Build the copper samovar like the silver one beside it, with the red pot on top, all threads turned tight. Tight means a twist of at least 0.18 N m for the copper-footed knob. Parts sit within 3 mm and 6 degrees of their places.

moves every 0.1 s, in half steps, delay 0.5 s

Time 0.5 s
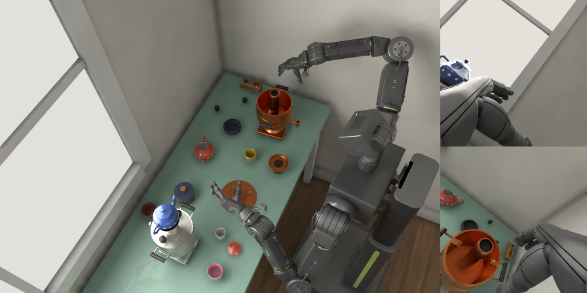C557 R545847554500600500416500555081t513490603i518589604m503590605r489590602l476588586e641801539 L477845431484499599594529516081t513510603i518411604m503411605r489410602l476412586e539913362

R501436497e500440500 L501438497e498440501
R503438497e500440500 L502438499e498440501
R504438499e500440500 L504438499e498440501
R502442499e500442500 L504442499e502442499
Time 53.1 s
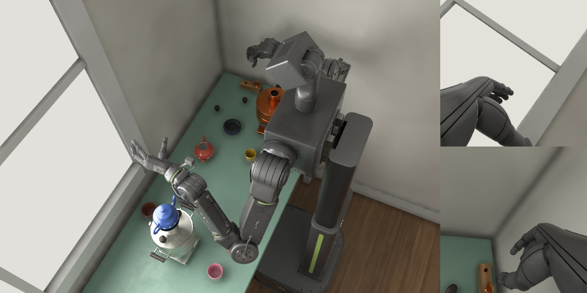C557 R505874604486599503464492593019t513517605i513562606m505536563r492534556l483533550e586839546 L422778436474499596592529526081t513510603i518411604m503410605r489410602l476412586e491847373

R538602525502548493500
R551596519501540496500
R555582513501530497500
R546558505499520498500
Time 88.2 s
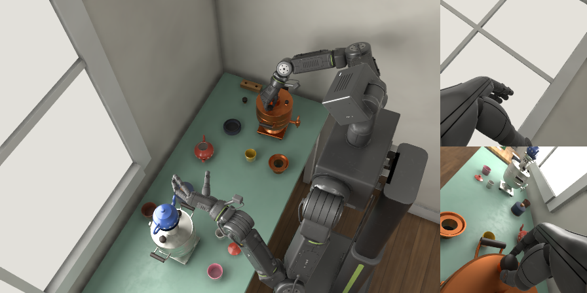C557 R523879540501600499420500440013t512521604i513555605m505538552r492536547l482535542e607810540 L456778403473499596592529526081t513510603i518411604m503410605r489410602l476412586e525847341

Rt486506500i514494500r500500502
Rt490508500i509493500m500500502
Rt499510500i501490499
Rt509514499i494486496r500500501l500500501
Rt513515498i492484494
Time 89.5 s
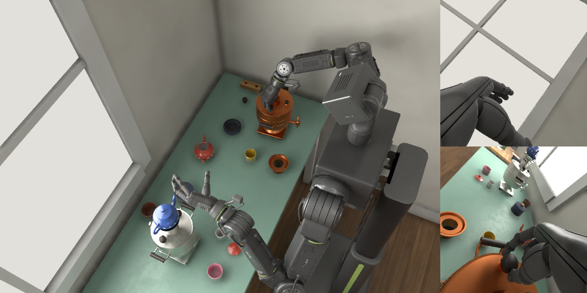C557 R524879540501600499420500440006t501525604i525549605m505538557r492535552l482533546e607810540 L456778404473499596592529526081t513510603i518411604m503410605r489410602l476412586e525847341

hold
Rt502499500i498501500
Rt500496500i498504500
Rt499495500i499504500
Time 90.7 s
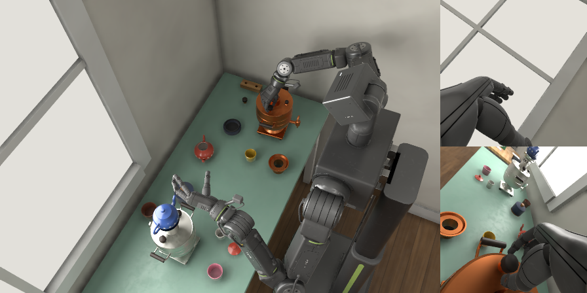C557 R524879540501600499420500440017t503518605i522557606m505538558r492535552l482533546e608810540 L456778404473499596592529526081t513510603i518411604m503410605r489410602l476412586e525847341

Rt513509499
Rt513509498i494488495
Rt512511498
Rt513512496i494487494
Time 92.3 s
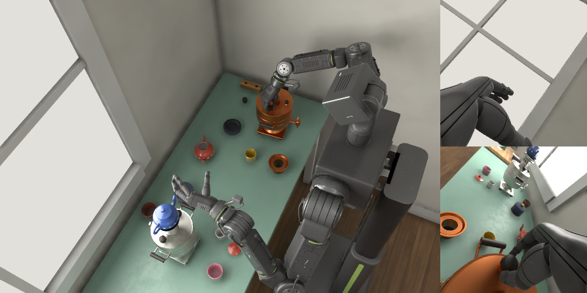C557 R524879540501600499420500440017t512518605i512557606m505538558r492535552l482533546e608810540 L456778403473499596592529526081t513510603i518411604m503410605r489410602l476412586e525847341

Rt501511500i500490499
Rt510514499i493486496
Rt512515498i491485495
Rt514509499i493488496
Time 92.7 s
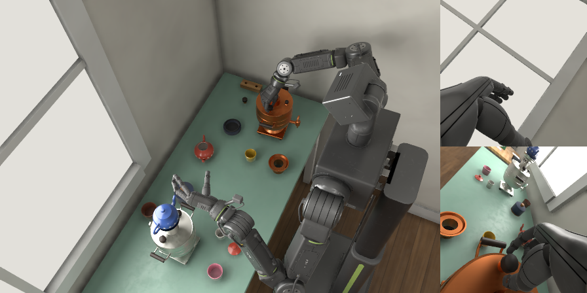C557 R524879540501600499420500440014t500520604i524555605m505538558r492535552l482533546e608810540 L456778404473499596592529526081t513510603i518411604m503410605r489410602l476412586e525847341

Ri493489495
Rt513510498
Rt513511497i493488494
Rt513513496i494487494
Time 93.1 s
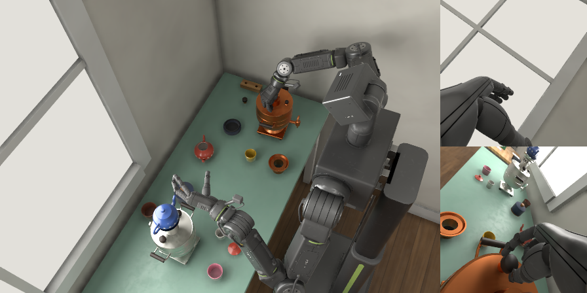C557 R524879540501600499420500440004t499527604i525548605m505538558r492535552l482533546e608810540 L456778404473499596592529526081t513510603i518411604m503410605r489410602l476412586e525847341

Rt513514495i494487494
Rt512515495i495486494
Rt511516495i496485494
hold
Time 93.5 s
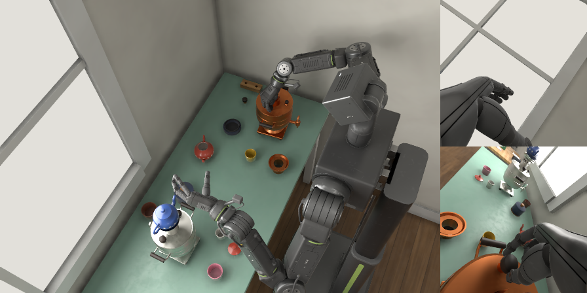C557 R524879540501600499420500440008t503524605i522551606m505538558r492535552l482533546e607810540 L456778403473499596592529526081t513510603i518411604m503410605r489410602l476412586e525847341

Rt502498500i497502500
Rt500495500i498505500
Rt499495500i500504500
Rt494498500i505502500
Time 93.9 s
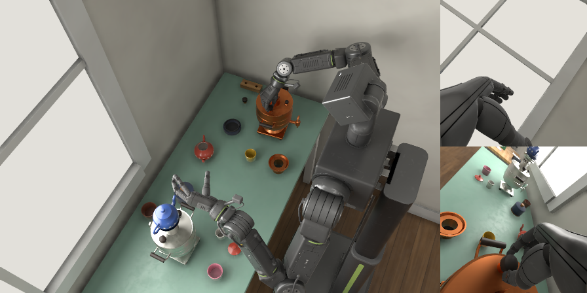C557 R523879540501600499420500440012t510521605i515554606m505538558r492535552l482533546e607810540 L456778403473499596592529526081t513510603i518411604m503410605r489410602l476412586e525847341

Rt489502500i511498500
R499500498t486506500i514494500
Rt489508499i510492499
Rt497510500i503491499
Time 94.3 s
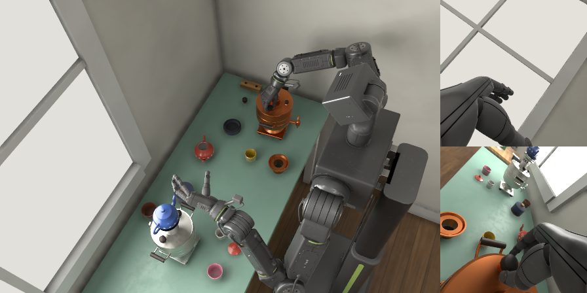C557 R524879540501600499420500440018t512518605i513558606m505538558r492535552l482533546e608810540 L456778403473499596592529526081t513510603i518411604m503410605r489410602l476412586e525847341

Rt507513499i495487497
Rt512515498i491485495
Rt514509499i492488496
hold
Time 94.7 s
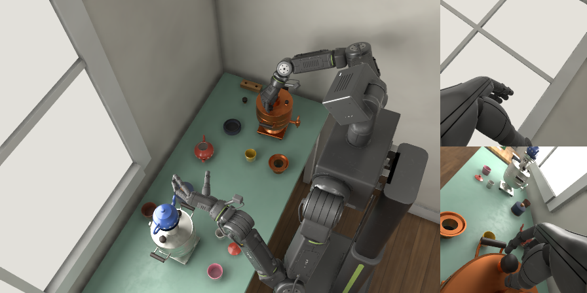C557 R524879540501600499420500440012t498521605i527554606m505538558r492535552l482533546e607810540 L456778404473499596592529526081t513510603i518411604m503410605r489410602l476412586e525847341

Rt514509498i494489495
Rt513511497i494488494
Rt513513496
Ri494487494
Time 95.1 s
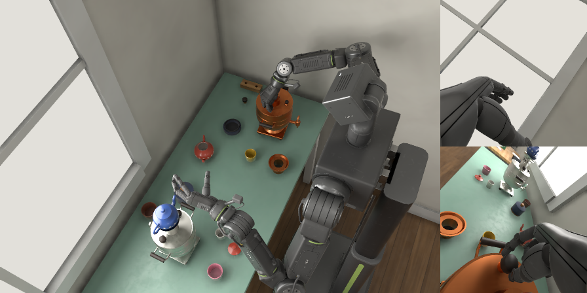C557 R524879540501600499420500440004t500527604i524549605m505538558r492535552l482533546e607810540 L456778403473499596592529526081t513510603i518411604m503410605r489410602l476412586e525847341

Rt512515495
Rt511516495i496485495
Ri498485494
Rt503499500i496501500
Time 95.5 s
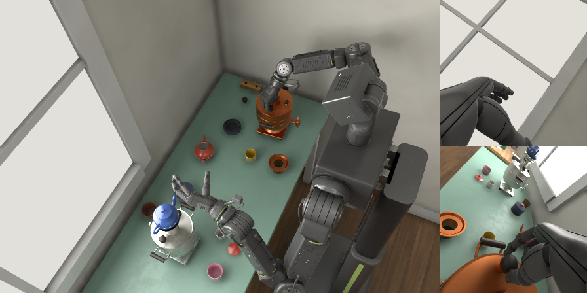C557 R523879540501600499420500440010t505523605i521551605m505538558r492535552l482533546e607810540 L456778403473499596592529526081t513510603i518411604m503410605r489410602l476412586e525847341

Rt501496499i497504499
Rt501495500i499505500
Rt497497500i503503500
Rt491500500i508500500
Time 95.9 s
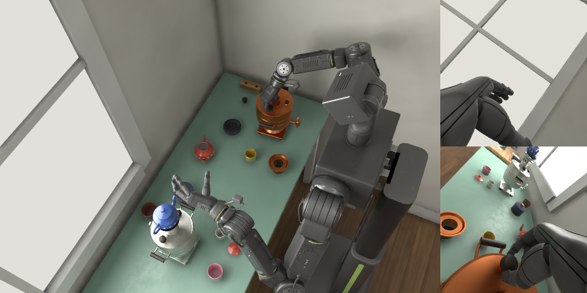C557 R523879540501600499420500440012t511521605i515554606m505538558r492535552l482533546e607810540 L456778403473499596592529526081t513510603i518411604m503410605r489410602l476412586e525847341

Rt487505500i513495500
Rt487508500i512493500
Rt493509500i506492500
Rt503512499i498489498
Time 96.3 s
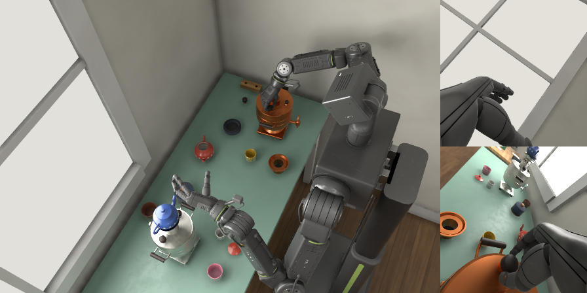C557 R524879540501600499420500440019t511517604i514559605m505538558r492535552l482533546e607810540 L456778403473499596592529526081t513510603i518411604m503410605r489410602l476412586e525847341

Rt511515498i492485495
Rt513514497i492485494
Rt513508499i493488496
Rt513508499
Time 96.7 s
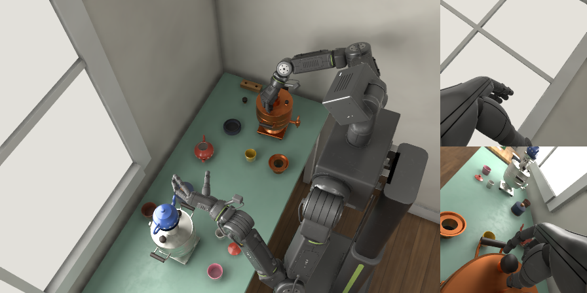C557 R523879540501600499420500440010t497522605i527553606m505538558r492535552l482533546e607810540 L456778404473499596592529526081t513510603i518411604m503410605r489410602l476412586e525847341

Rt514509498i493488495
Rt513511497i493488494
Rt514513496
Ri493487494
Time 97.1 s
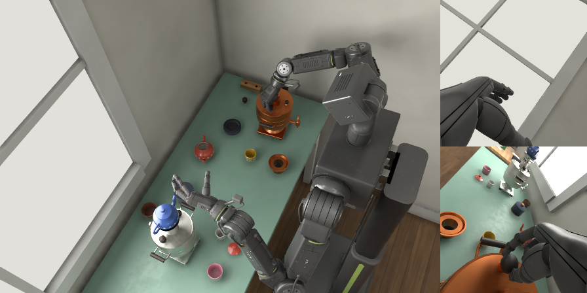C557 R523879540501600499420500440003t500527604i525548605m505538558r492535552l482533546e607810540 L456778404473499596592529526081t513510603i518411604m503410605r489410602l476412586e525847341

Rt512515495
Rt511516495
Ri500484495
Rt502498500i499502500
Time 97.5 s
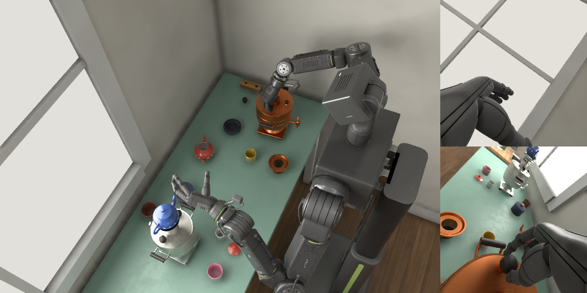C557 R523879540501600499420500440009t504523604i521552606m505538558r492535552l482533546e607810540 L456778403473499596592529526081t513510603i518411604m503410605r489410602l476412586e525847341

Rt501495500i499505500
Rt499495499i501504499
Rt494498499i506502499
Rt488503500i511497500
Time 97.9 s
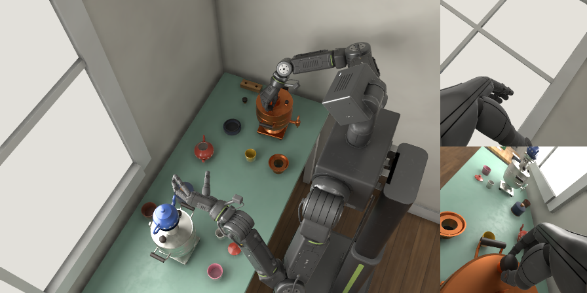C557 R523879540501600499420500440013t511521605i514554606m505538558r492535552l482533546e607810540 L456778403473499596592529526081t513510603i518411604m503410605r489410602l476412586e525847341

Rt485507500i513494500
Rt490508500i509493500
Rt499510500i501490499
Rt509514499i494487497
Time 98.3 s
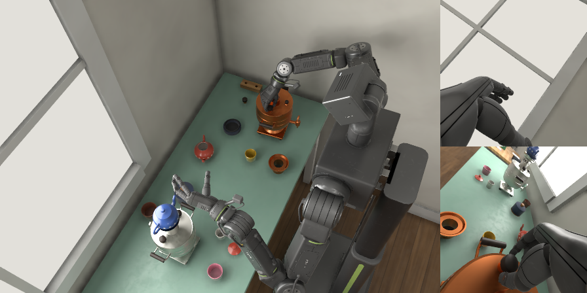C557 R524879540501600499420500440019t510517604i515558605m505538558r492535552l482533546e607810540 L456778403473499596592529526081t513510603i518411604m503410605r489410602l476412586e525847341

Rt512515498i491484495
Rt514509499i493488496
hold
Rt513509498i493489495
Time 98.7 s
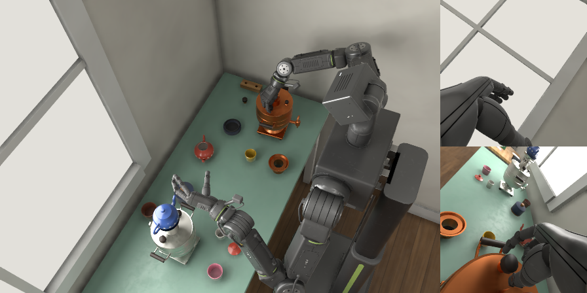C557 R523879540501600499420500440008t497524604i527551605m505538558r492535552l482533546e607810540 L456778404473499596592529526081t513510603i518411604m503410605r489410602l476412586e525847341

Rt513511497i493488494
hold
Rt513514496i495487494
Rt512515495i495486494
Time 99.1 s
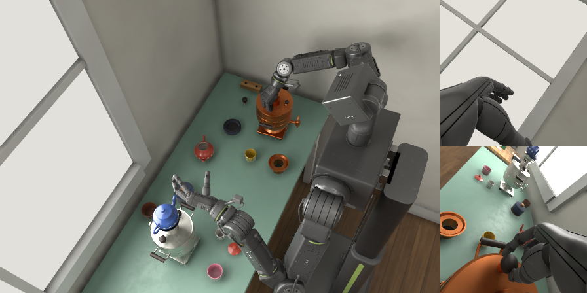C557 R523879540501600499420500440005t501526604i524549606m505538558r492535552l482533546e607810540 L456778403473499596592529526081t513510603i518411604m503410605r489410602l476412586e525847341

hold
Rt510517494
Rt502499500i498501500
Rt501496500i499504500
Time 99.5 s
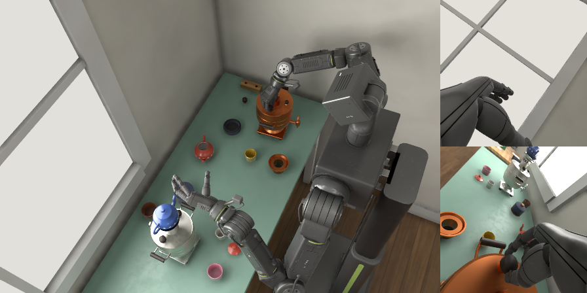C557 R523879540501600499420500440010t505522605i520552606m505538558r492535552l482533546e607810540 L456778403473499596592529526081t513510603i518411604m503410605r489410602l476412586e525847341

Rt500495500i500505500
Rt496497500i504502500
Rt490501500i510499500
Rt486505500i513495500
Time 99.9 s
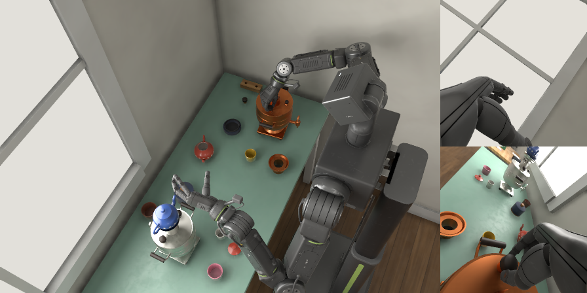C557 R523879540501600499420500440013t512521604i513555606m505538558r492535552l482533546e607810540 L456778404473499596592529526081t513510603i518411604m503410605r489410602l476412586e525847341

Rt487508500i511493500
Rt495509499i504491499
Rt505513499i496488497
Rt512515498i491485495
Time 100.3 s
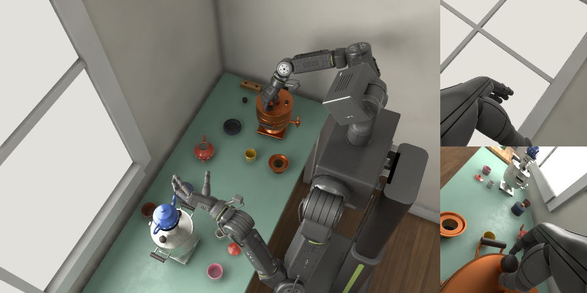C557 R524879540501600499420500440019t508517605i517558606m505538558r492535552l482533546e607810540 L456778403473499596592529526081t513510603i518411604m503410605r489410602l476412586e525847341

Rt515509499
hold
Ri495488495
Rt513511498i495488495
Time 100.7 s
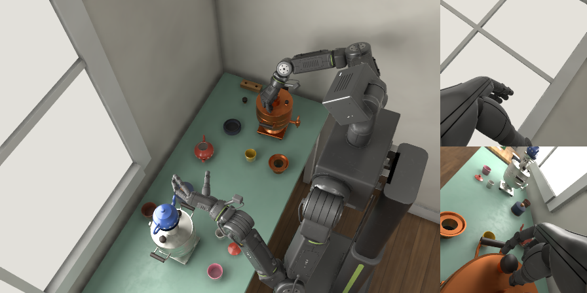C557 R523879540501600499420500440005t498526604i526549605m505538558r492535552l482533546e607810540 L456778404473499596592529526081t513510603i518411604m503410605r489410602l476412586e525847341

Rt512513496i494487494
Rt513513496
Rt513514495i494486494
Rt512515495
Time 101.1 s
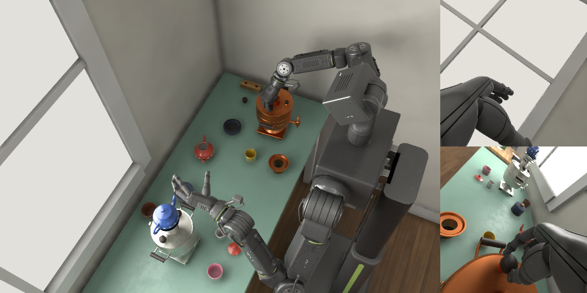C557 R523879540501600499420500440007t502524605i523550606m505538558r492535552l482533546e607810540 L456778403473499596592529526081t513510603i518411604m503410605r489410602l476412586e525847341

Rt511516495i497485494
Rt504500500i497501500
Rt502497500i498503500
Rt501495500i499505500
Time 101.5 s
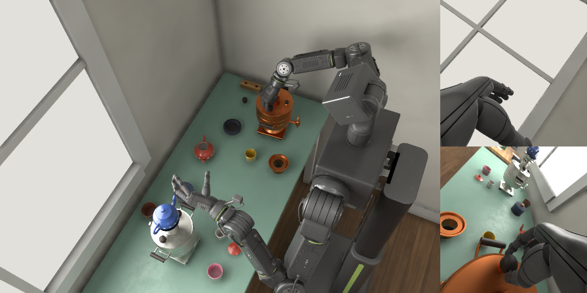C557 R523879540501600499420500440011t506522604i519553606m505538558r492535552l482533546e607810540 L456778403473499596592529526081t513510603i518411604m503410605r489410602l476412586e525847341

Rt498497499i502503499
R502500499t492499500i507500500
Rt487504500i512496500
Rt486507500i512493500
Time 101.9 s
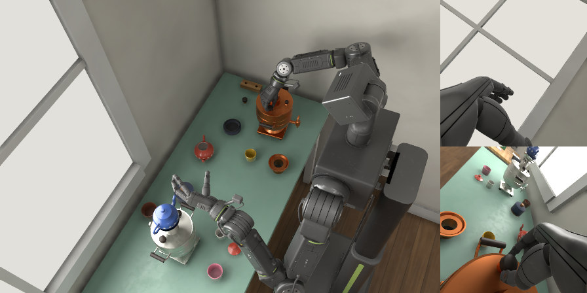C557 R523879540501600499420500440015t511520605i513556606m505538558r492535552l482533546e607810540 L456778404473499596592529526081t513510603i518411604m503410605r489410602l476412586e525847341

Rt492508500i507493500
Rt502511499i500490498
Rt510514499i493486496
Rt512515498i491484495
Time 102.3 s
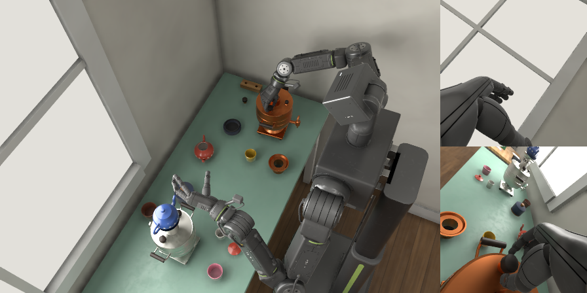C557 R524879540501600499420500440018t505517604i520557606m505538558r492535552l482533546e607810540 L456778404473499596592529526081t513510603i518411604m503410605r489410602l476412586e525847341

Rt513509499i493488496
hold
Rt514510498i494488494
Rt513511497i493488494
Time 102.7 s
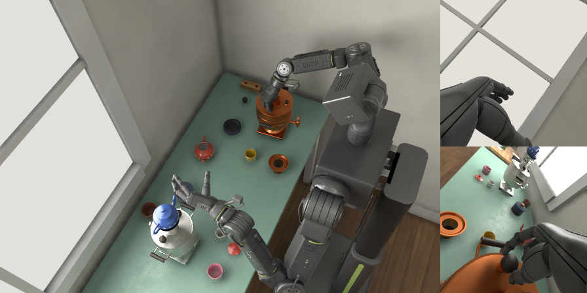C557 R524880540501600499420500440004t499527604i526549605m505538558r492535552l482533546e607810540 L456778403473499596592529526081t513510603i518411604m503410605r489410602l476412586e525847341

Rt513512496
Rt513514495i494487494
Rt512515495i495486494
Rt511516495i495485494
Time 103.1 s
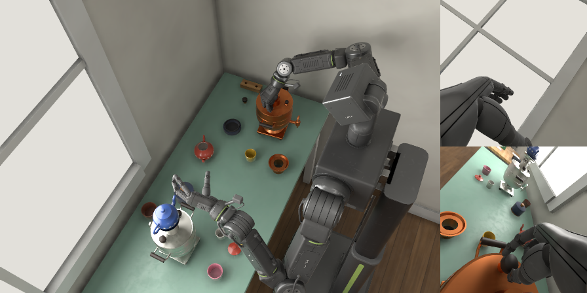C557 R523879540501600499420500440006t502525605i524549606m505538558r492535552l482533546e607810540 L456778403473499596592529526081t513510603i518411604m503410605r489410602l476412586e525847341

hold
Rt502498500i497502500
Rt500495500i500504500
Rt498495500i501504500
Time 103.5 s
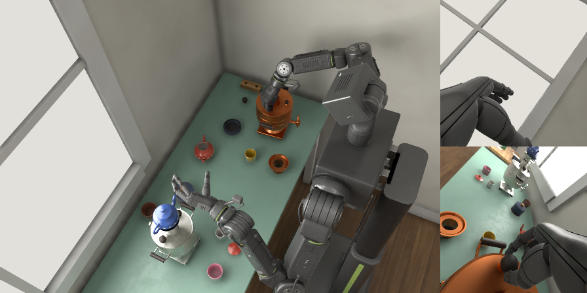C557 R523879540501600499420500440011t508522604i518553606m505538558r492535552l482533546e607810540 L456778403473499596592529526081t513510603i518411604m503410605r489410602l476412586e525847341

Rt494497500i505502500
Rt488502500i510498500
Rt486506500i514494500
Rt489508499i510492499
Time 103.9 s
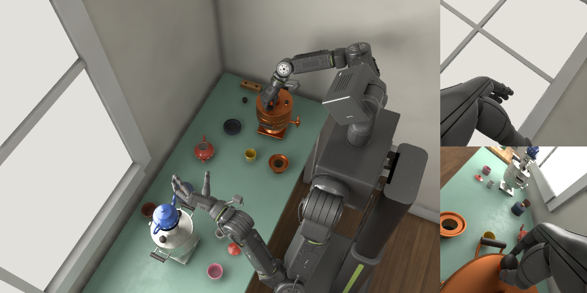C557 R524879540501600499420500440015t513519605i513557606m505538558r492535552l482533546e607810540 L456778403473499596592529526081t513510603i518411604m503410605r489410602l476412586e525847341

Rt497510500i503491499
Rt507513499i495487497
Rt512515498i491485495
Rt514509499i493488496
